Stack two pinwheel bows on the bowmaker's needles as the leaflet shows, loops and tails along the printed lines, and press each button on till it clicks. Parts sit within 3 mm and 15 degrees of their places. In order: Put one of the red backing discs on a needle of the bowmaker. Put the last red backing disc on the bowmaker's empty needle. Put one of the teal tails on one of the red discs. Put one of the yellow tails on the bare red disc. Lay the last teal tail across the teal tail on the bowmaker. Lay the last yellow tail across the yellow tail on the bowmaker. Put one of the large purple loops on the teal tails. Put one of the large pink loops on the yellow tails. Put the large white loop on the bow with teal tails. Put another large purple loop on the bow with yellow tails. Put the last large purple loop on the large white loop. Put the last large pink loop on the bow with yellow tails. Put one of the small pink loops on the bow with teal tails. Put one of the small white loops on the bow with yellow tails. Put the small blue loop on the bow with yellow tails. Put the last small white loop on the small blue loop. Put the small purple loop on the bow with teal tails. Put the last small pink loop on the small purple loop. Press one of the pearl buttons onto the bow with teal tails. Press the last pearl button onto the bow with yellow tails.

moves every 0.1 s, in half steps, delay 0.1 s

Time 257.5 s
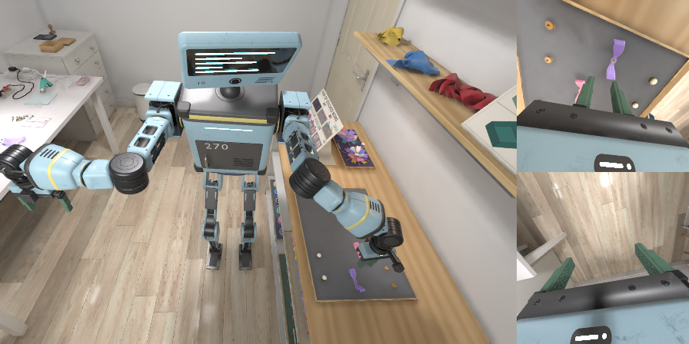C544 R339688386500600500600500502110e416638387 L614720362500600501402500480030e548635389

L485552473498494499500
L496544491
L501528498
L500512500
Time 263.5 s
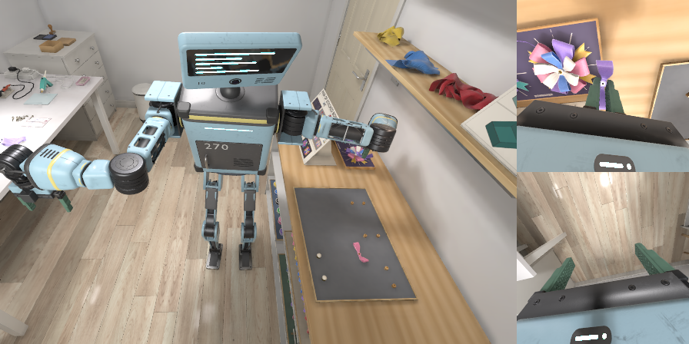C544 R339687386500600500600500502110e416638387 L660716528500600500476500403011e629638464

L502500604501486498500
L502500604501486498500
L500498602501486498500
L500498589501488498500
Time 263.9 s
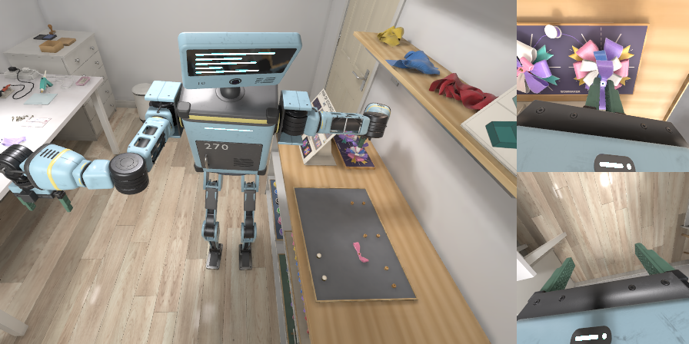C544 R339687386500600500600500502110e416638387 L660716549500600500486500401011e628638482

L499498570502490499500
L500498546502494501500
L499500525
L499500510
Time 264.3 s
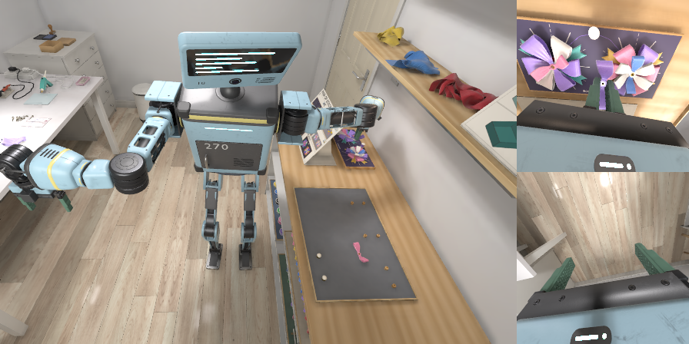C544 R339687386500600500600500502110e416638387 L660715564500600500493500400011e625639498

hold
L500500500
hold
B499500500
B490499500
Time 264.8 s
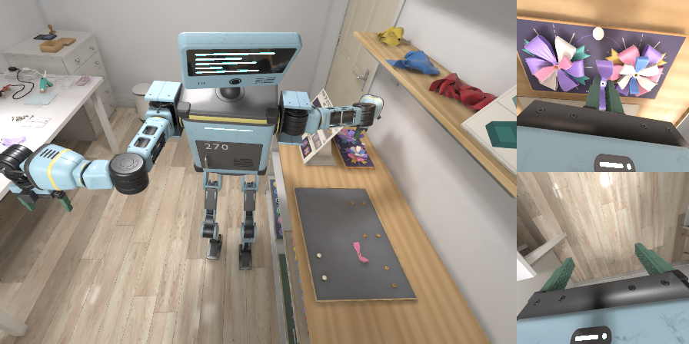C544 R339687386500600500600500502110e416638387 L659715566500600500493500400011e624639500

B475499500
B460498500
B452497501
B452497501
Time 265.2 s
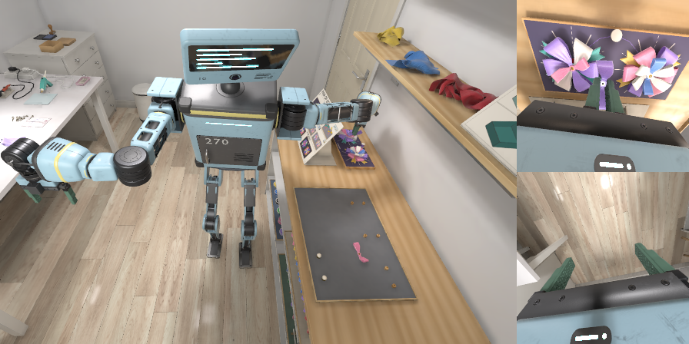C544 R338687401500600500600500502110e415638402 L658715581500600500493500400011e623639515

B461498501
B476499500
L502498492
hold
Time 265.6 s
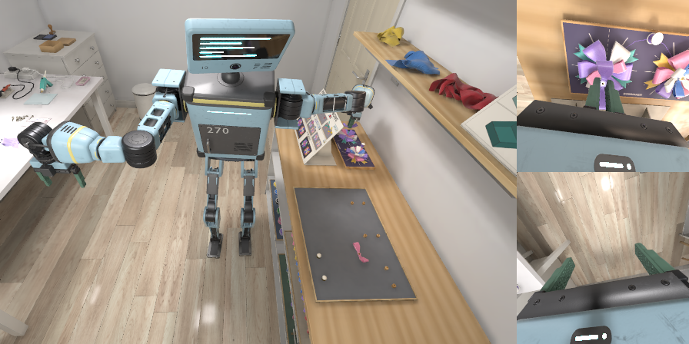C544 R337687414500600500600500502110e414638414 L657716594500600500493500400011e622639527

hold
hold
hold
hold
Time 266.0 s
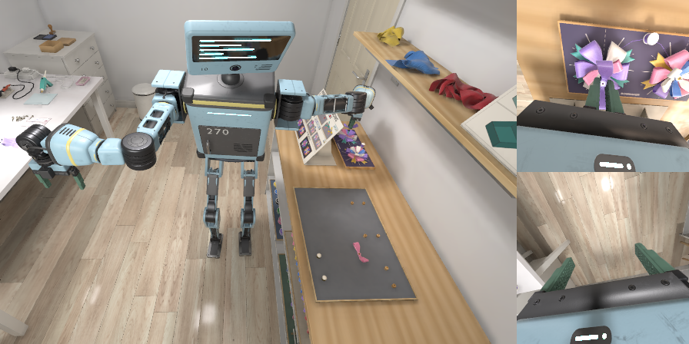C544 R337687412500600500600500502110e414638413 L657715592500600500493500400011e622639526

hold
hold
L499516502
L499532504
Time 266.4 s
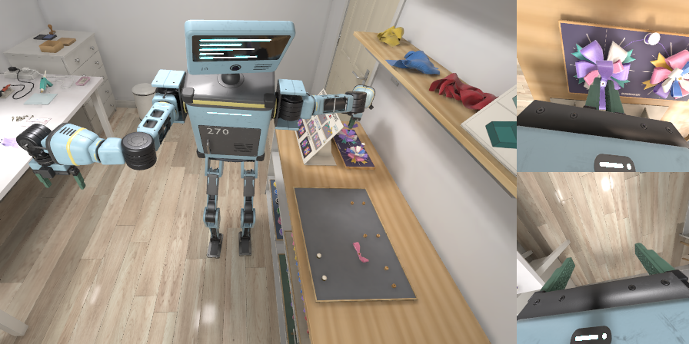C544 R337688412500600500600500502110e414638413 L657717592500600500493500400011e622640527

L499534504
L502528501
L500516500
hold
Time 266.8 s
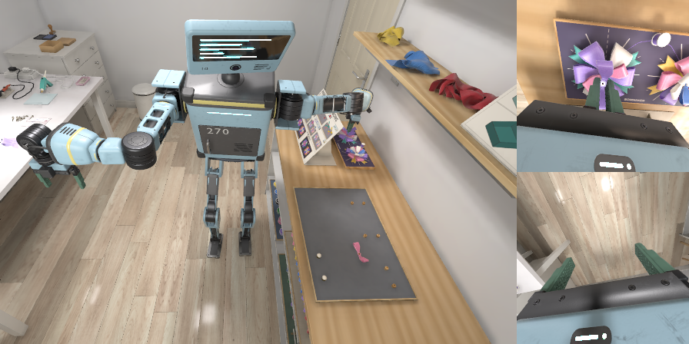C544 R337687412500600500600500502110e414638413 L657722593499600500493500400011e621642530

hold
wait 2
L501502498
L501506498
L501510498
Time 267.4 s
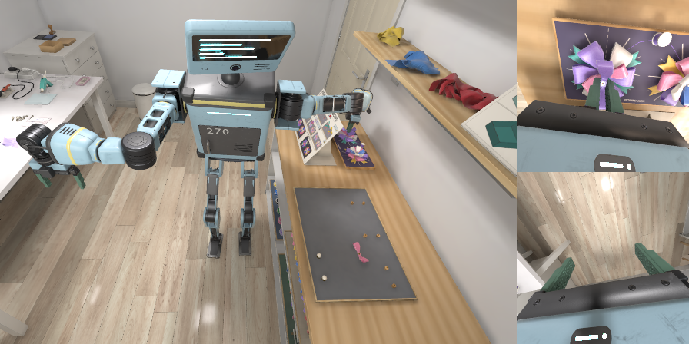C544 R337687412500600500600500502110e414638413 L657723593500600500493500400011e621642529

L501512498
L501512498
L501512498
L500510500
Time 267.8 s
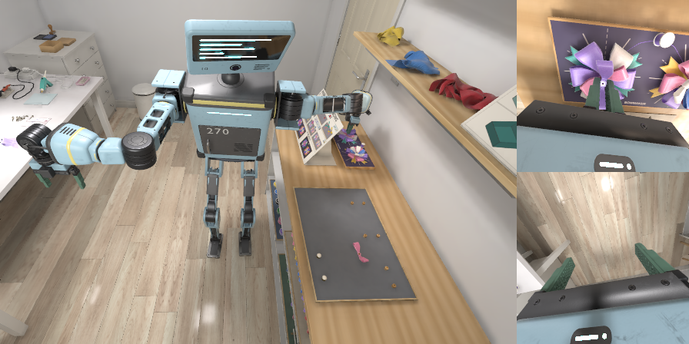C544 R337687412500600500600500502110e414638413 L657726592500600500493500400011e621643530

L500510500
L500508500
hold
hold
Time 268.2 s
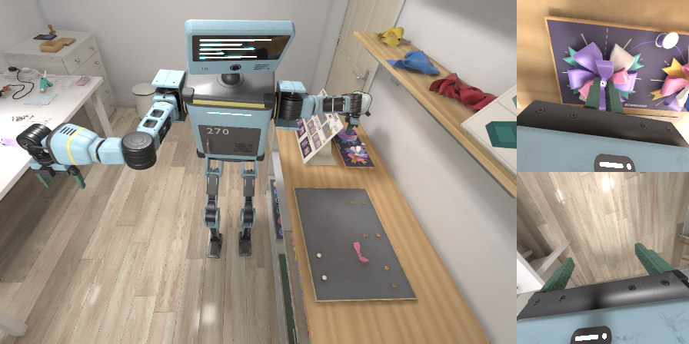C544 R337687412500600500600500502110e414638413 L657727592499600500493500400011e621644531

hold
L500500500500500500510
L500500500500500500505
hold
hold
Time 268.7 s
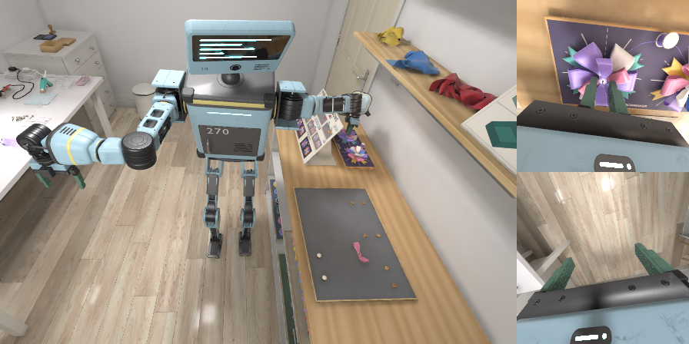C544 R337687412500600500600500502110e414638413 L657727592499600500493500400016e621644531

hold
hold
L500484500
L499466498500500500514
L502458480500502500500
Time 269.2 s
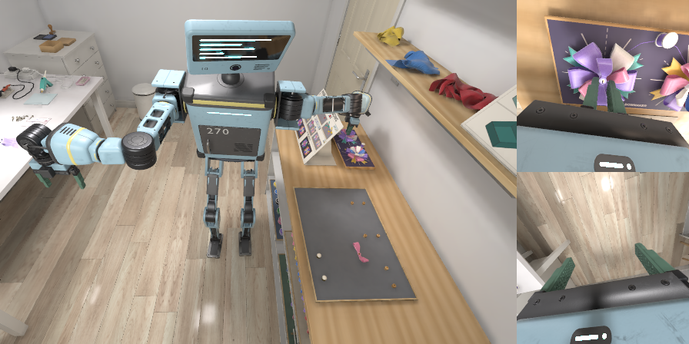C544 R337687412500600500600500502110e414638413 L657725592500600500493500400016e621642529

L504458457500506500500
L508470429500510500500
L507484409499512502500
L506494398499514502500
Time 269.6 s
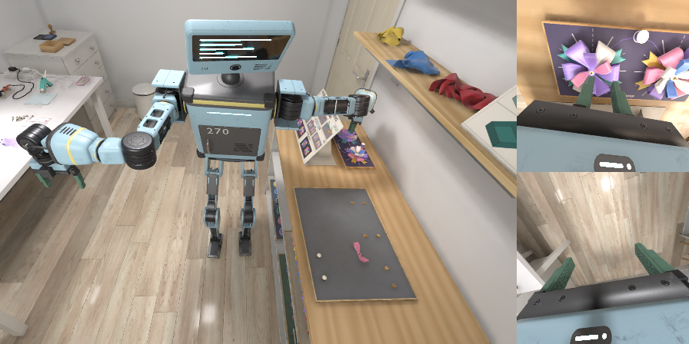C544 R337687412500600500600500502110e414638413 L659717581500600500488500401030e626639512

L505498395499514502500
L504500397499516502500
L502502397500516500500
L500502396500516500500
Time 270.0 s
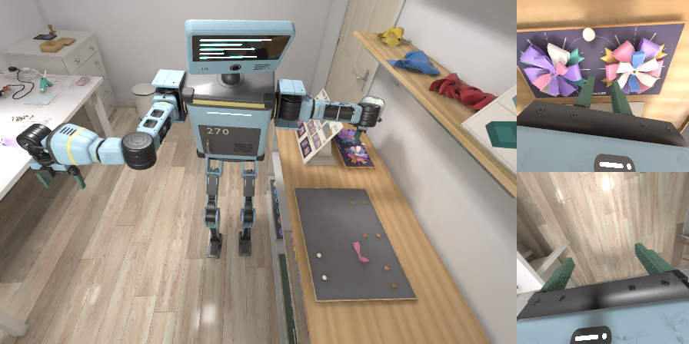C544 R337687412500600500600500502110e414638413 L660717558500600501477501403030e627637489

L499500394499518502500e483502406
L499500396498518501500
L496500397498518501500
L494500396500518500500
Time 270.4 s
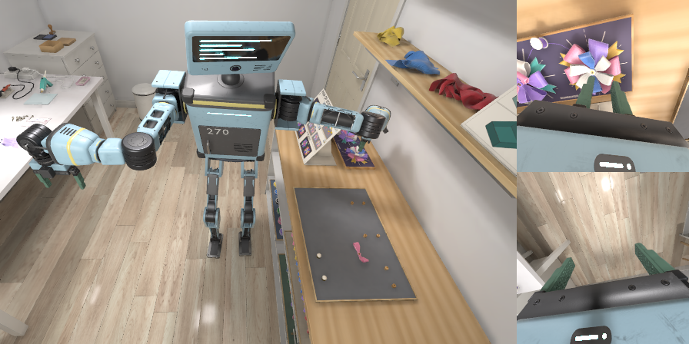C544 R337688412500600500600500502110e414638413 L660717535500600500464500407030e622637469

L493500394500518500500
L492500396499520502500
L490500397499520502500
L488502397500520500500
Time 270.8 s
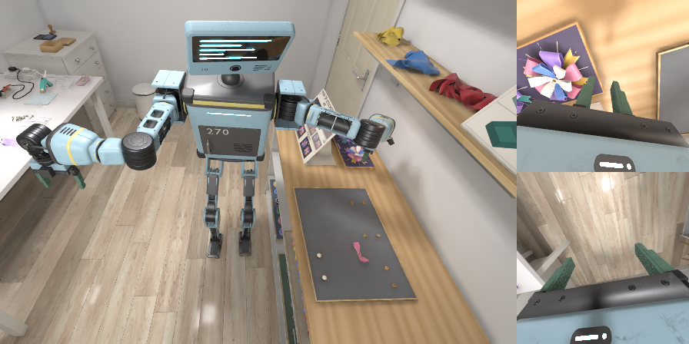C544 R337687412500600500600500502110e414638413 L659717515500600500453500412030e616636456

L488502397500520500500
L485500398500520500500e451484445
L483500398500520500500
L481500397500520500500
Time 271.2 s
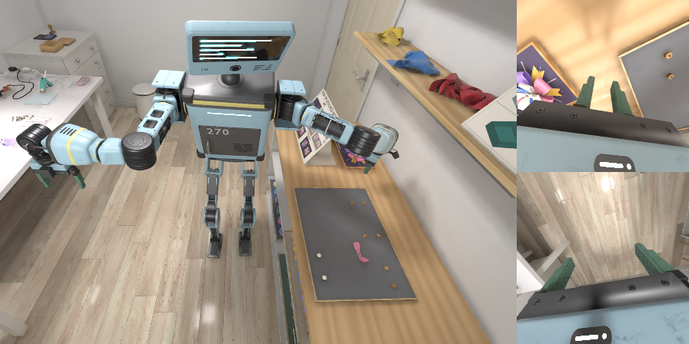C544 R337687412500600500600500502110e414638413 L656717492500600501440500420030e605634442

L481500399499520502500
L479500398499520502500
L477500398500520500500
L475500399498520499500e443490465
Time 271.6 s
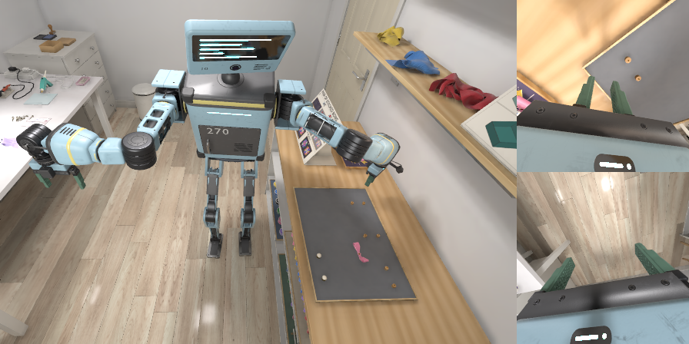C544 R337687412500600500600500502110e414638413 L651717467499600501427500432030e589632428

L475500399498520499500e446490470
L473500399500518500500e446494472
L470502400500518500500
L468500399500520500500
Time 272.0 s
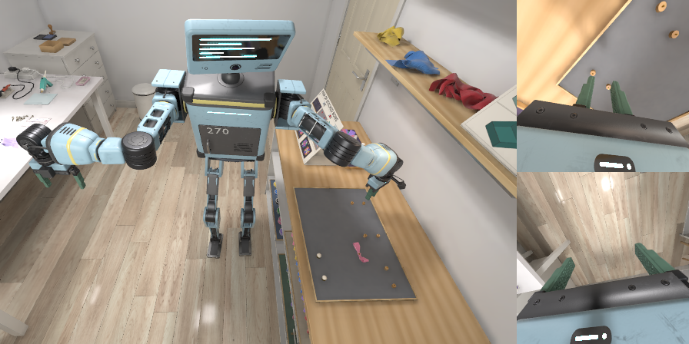C544 R337688412500600500600500502110e414638413 L645717445500600500418500443030e576631422

L468500401500520500500
L465500403500518500500e457502484
L465500403499516502500e458498488
L463498402498516501500e463502490
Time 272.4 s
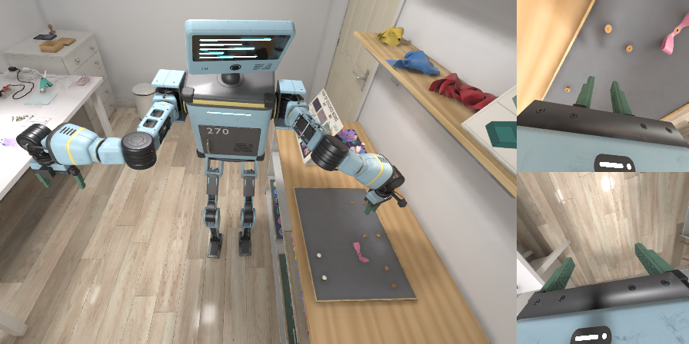C544 R337688412500600500600500502110e414638413 L638717423500600501410500456030e566632418

L463500404498516499500e463506492
L461504404500516500500e467512493
L458506405500516500500e473514494
L461518416500514500500e480522496
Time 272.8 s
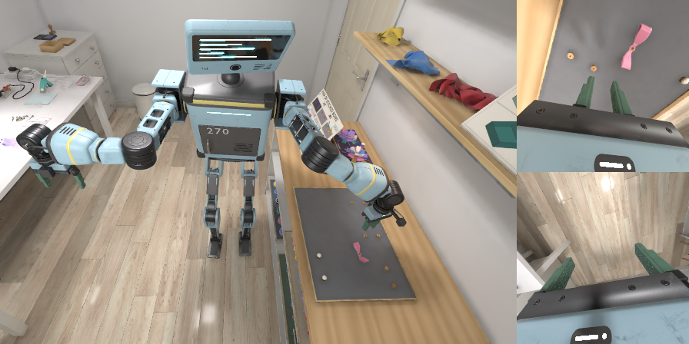C544 R337687412500600500600500502110e414638413 L631717404500600500406500465030e560633417

L467530426498512499500e490528499
L478546452498510499500e500534500
L488552476498508499500
L498542493
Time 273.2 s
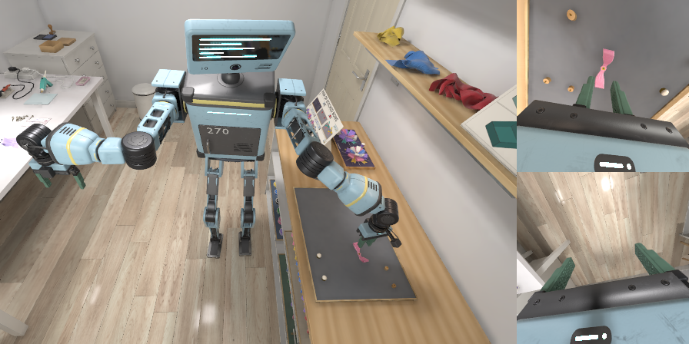C544 R337688412500600500600500502110e414638413 L623725388500600501403500475030e558642417

L501524498
hold
hold
L500500500
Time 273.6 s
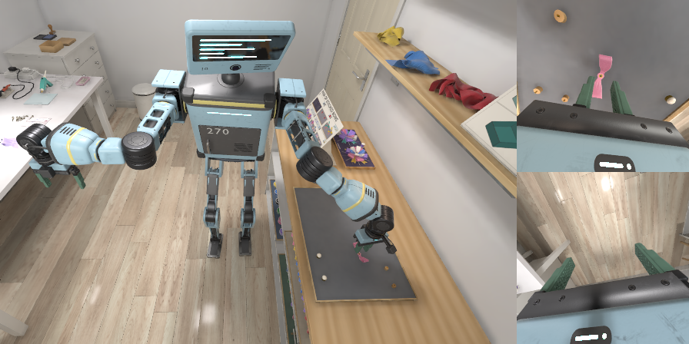C544 R337687412500600500600500502110e414638413 L623730388500600500403500476030e559644417

hold
hold
L504510501
L506520502
L506528502
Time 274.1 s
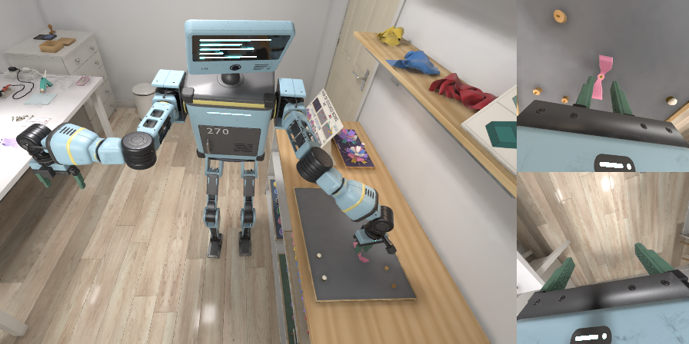C544 R337687412500600500600500502110e414638413 L624731388500600500403500476030e559644417

L502528501
L500524500
L500516500
L500510500
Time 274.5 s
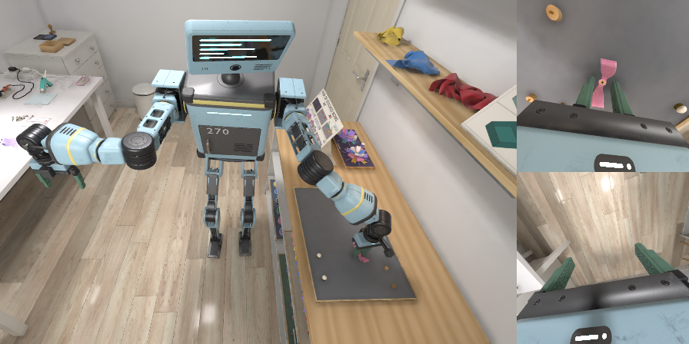C544 R337687412500600500600500502110e414638413 L624737388500600500403500476030e561649418

hold
hold
L500500500500500500470
hold
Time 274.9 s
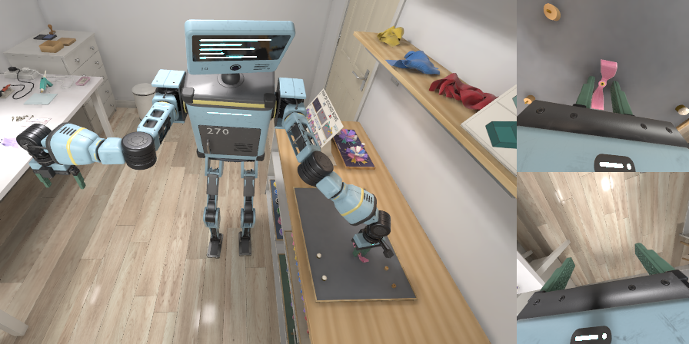C544 R337687412500600500600500502110e414638413 L624738388500600500403500476026e561649418

hold
hold
hold
hold
L502482501
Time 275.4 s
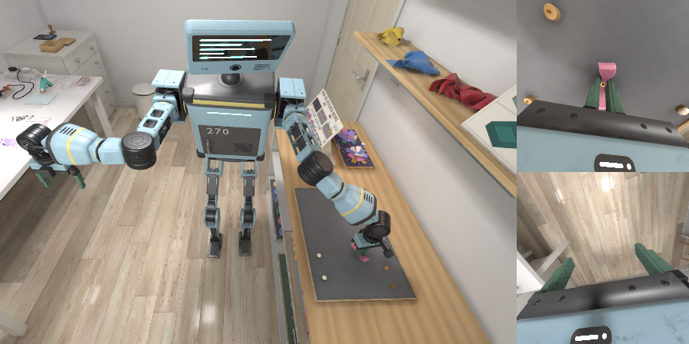C544 R337687412500600500600500502110e414638413 L624738388500600500403500476012e561649418

L502460501e497468495
L501438502500502500500e491452493
L505426512e490448493
L515430533502504501500
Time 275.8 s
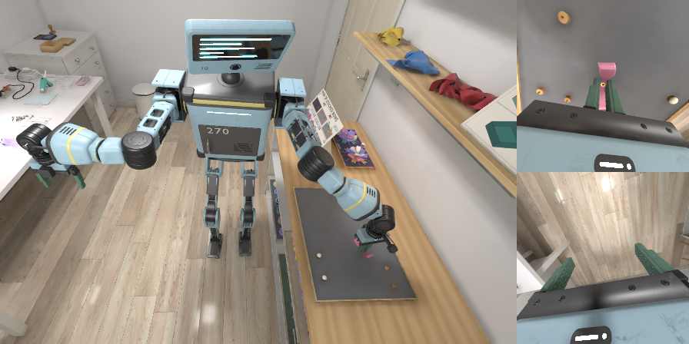C544 R337687412500600500600500502110e414638413 L625726389500600500403500477012e559640417

L528442556502508501500
L536464579502510501500
L540484593499510502500e526474505
L541496599499510502500e533478507
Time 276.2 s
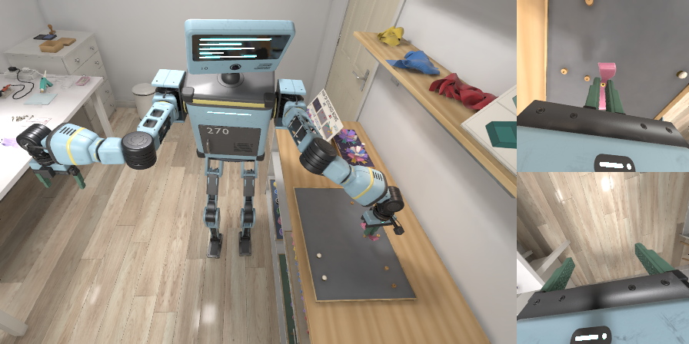C544 R337688412500600500600500502110e414638413 L632717405500600500401500484012e562633417

L540500599500510500500e535484510
L539500598502510501500e540492511
L538498600502512501500e544492515
L536500602500512500500e547492518
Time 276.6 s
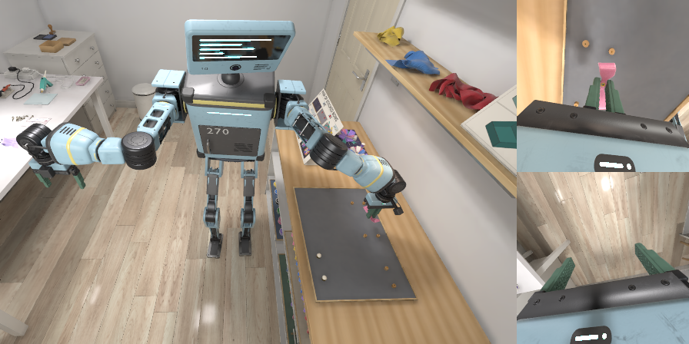C544 R337688412500600500600500502110e414638413 L640717427499600500400499492012e571630420

L534500601500512500500e548492520
L531502602502512501500e552496523
L531500602500512500500
L529498602500512500500
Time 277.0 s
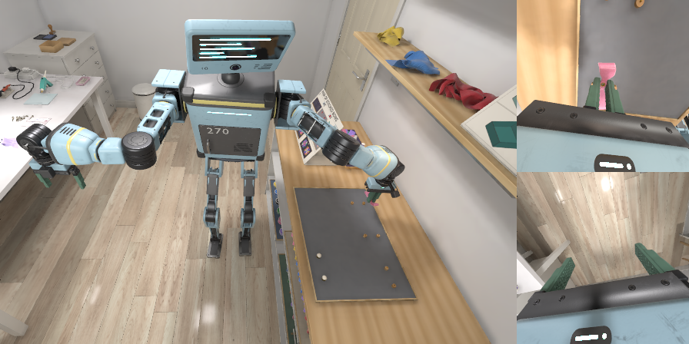C544 R337687412500600500600500502110e414638413 L647717449499600500400499501012e582629425

L527500603500514500500
L525500603501514498500e558500537
L524500605501512498500e561500542
L522500604500512500500e560504546
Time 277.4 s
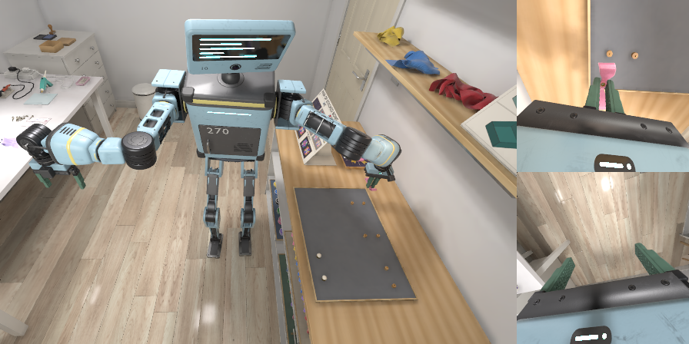C544 R337687412500600500600500502110e414638413 L652717469500600500400500510012e592629431

L520500604500514500500e559508550
L520500604500514500500e556508553
L518500605502514501500e556508560
L516500606500514500500e553508563
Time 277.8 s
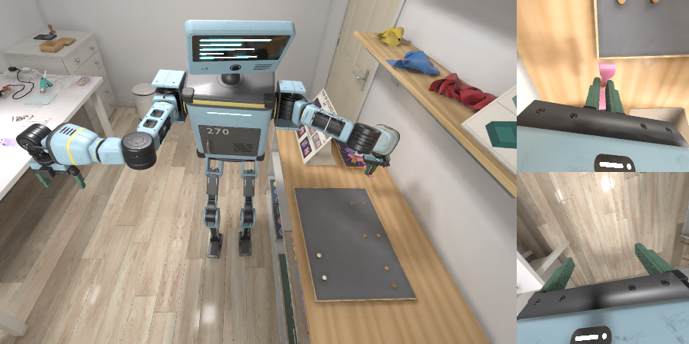C544 R337687412500600500600500502110e414638413 L657717495499600500402499521012e607631445

L514500606500512500500
L512500605500512500500
L509498607500512500500
L509500607501512498500
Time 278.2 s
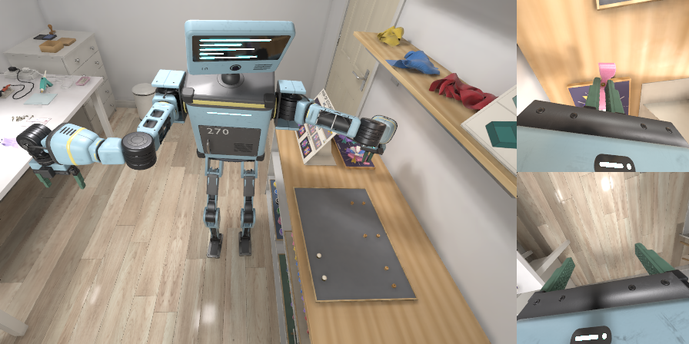C544 R337687412500600500600500502110e414638413 L660717519499600500405499531012e618634460

L507500606501512498500
L505500607500512500500
L503500607500512500500
L501500606501512498500
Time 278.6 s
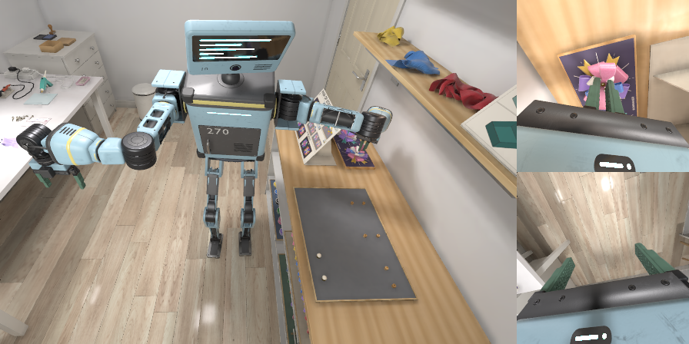C544 R337687412500600500600500502110e414638413 L661717539499600500408499539012e623636474

L501500606501512498500
L499498606500512500500
L497498607500512500500
L495500607501510498500
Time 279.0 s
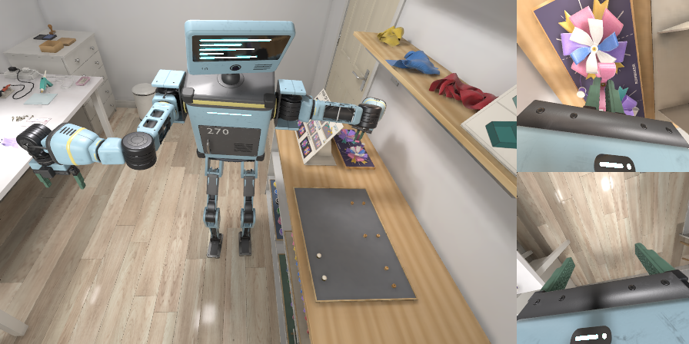C544 R337687412500600500600500502110e414638413 L660717563499600500412499547012e627638494

L493502604501510498500
L493506598501508498500
L493510590500508500500
L496520565502506501500
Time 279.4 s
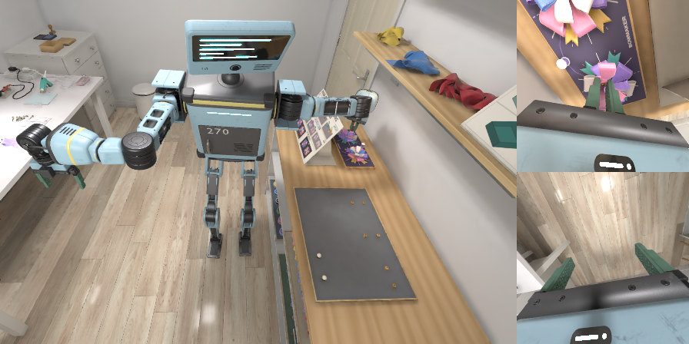C544 R337687412500600500600500502110e414638413 L658718587499600500416500554012e624640522

L497528539502504499500
L499526516501502498500
L501520504
L500512500
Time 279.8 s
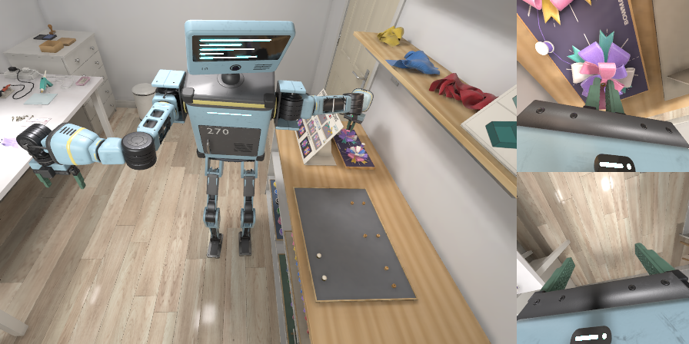C544 R337687412500600500600500502110e414638413 L658723593500600500417500556012e621643530

hold
hold
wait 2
L500502500500492500500
L498504499500484500500
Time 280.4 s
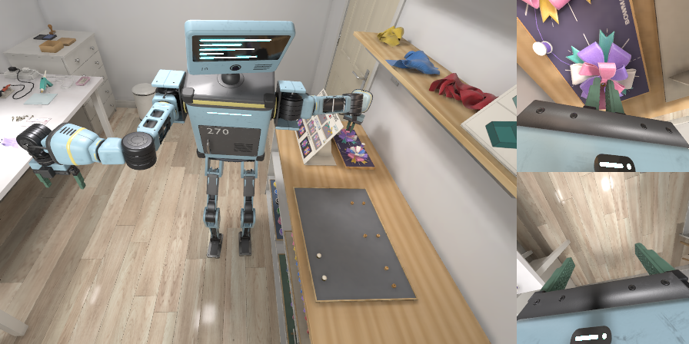C544 R337687412500600500600500502110e414638413 L658724593500600500417500555012e621643530

L498504499500484500500
L500504500500488500500
hold
L500500500500498500500
